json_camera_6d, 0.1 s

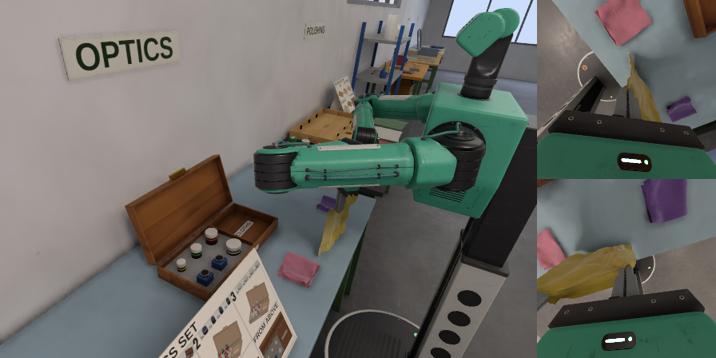R 328 33 1254, -7 87 48, 58 -36 73, 2. L 245 94 1111, -6 87 48, -30 -48 83, 2. Base. Camera 829, 6 -87 -48
{"right": {"position": [0.328, 0.033, 1.254], "rotation": [-0.810, -0.332, 0.483, 0.582, -0.356, 0.731], "gripper": 0.002}, "left": {"position": [0.245, 0.094, 1.111], "rotation": [-0.952, 0.100, -0.289, -0.301, -0.476, 0.826], "gripper": 0.002}, "base": [0.000, 0.000, 0.000]}

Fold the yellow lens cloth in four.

{"right": {"position": [0.313, 0.037, 1.265], "rotation": [-0.810, -0.331, 0.483, 0.582, -0.356, 0.731], "gripper": 0.000}, "left": {"position": [0.230, 0.099, 1.122], "rotation": [-0.952, 0.100, -0.290, -0.302, -0.477, 0.826], "gripper": 0.002}, "base": [0.000, 0.000, 0.000]}
